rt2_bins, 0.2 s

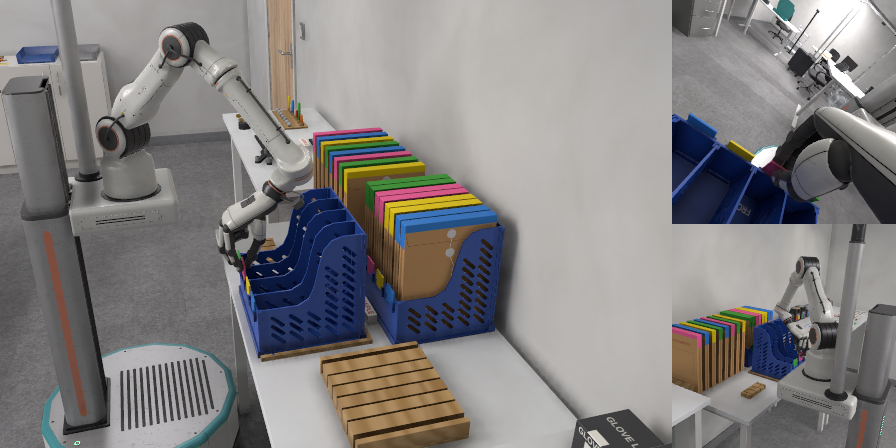R 320 -382 159, -6 3 -100, -100 3 6, 0, tips 21 55 176, 33 76 178, 9 75 178, -14 61 79, -31 60 72. Base. Camera 111 -1868 958, 27 87 -42, 96 -30 0

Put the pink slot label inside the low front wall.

0 128 129 127 124 130 131 255 128 128 128 128 128 128 128 128 128 128 128 128 128 128 128 128 128 128
